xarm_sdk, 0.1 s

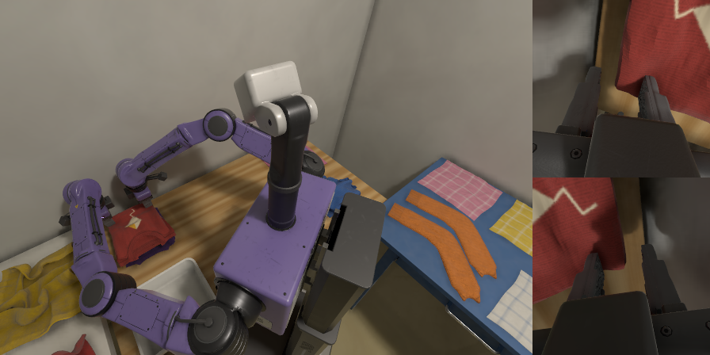R 628 -44 71, 25 -12 -96, 86 -43 28, 40. L 690 81 71, 24 -12 -96, -86 43 -27, 40. Base. Camera -55 314 865, 28 -62 -73, -90 -43 1
right.set_servo_cartesian([627.6, -44.3, 70.8, 164.0, -0.2, 63.4])
right.set_gripper_position(358)
left.set_servo_cartesian([690.5, 81.3, 71.0, -164.2, -0.1, -116.8])
left.set_gripper_position(358)
base.move(0.0, 0.0, 0.0)

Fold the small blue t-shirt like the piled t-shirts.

right.set_servo_cartesian([623.5, -45.4, 97.0, 163.9, 0.1, 63.5])
right.set_gripper_position(385)
left.set_servo_cartesian([689.1, 84.7, 96.7, -164.1, -0.1, -116.5])
left.set_gripper_position(385)
